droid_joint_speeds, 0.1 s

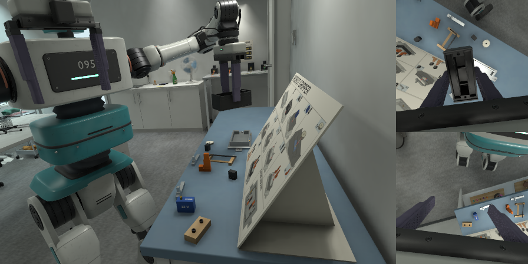R joints 127 36 -84 115 -51 100 -95, 300 -114 302, 0 0 -100, 0 100 0, 128. L joints 119 70 -101 111 106 -102 103, 390 345 199, 0 0 -100, -88 48 0, 58. Torso joints 329. Base. Camera 811 -336 351, -62 72 -32, 78 62 -10

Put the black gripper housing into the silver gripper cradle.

[0.00, 0.00, 0.00, 0.00, 0.00, 0.00, 0.00, 0.00, -0.10, 0.49, -0.05, 0.03, -0.26, 0.01, 0.73, 0.63, 0.000, 0.000, 0.000, 0.00]
